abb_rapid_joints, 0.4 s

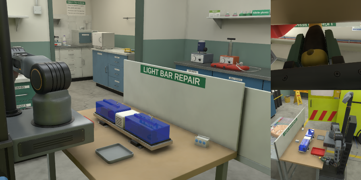R joints -102 76 83 -58 94 -18, 138 396 43, 94 -33 -13, 33 94 1, 33. Torso joints 581. Base. Camera -241 -951 513, 57 79 -23, 81 -58 2
MoveAbsJ [-102.0,75.7,83.0,-58.1,93.8,-17.6], vmax, fine, tool0;
g_MoveTo 32.6;
Set_torso [581.4];
Set_base [0.0,0.0,0.0];

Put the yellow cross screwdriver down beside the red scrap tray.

MoveAbsJ [-102.0,81.0,78.1,-58.7,95.6,-17.3], vmax, fine, tool0;
g_MoveTo 16.4;
Set_base [0.2,0.0,0.0];
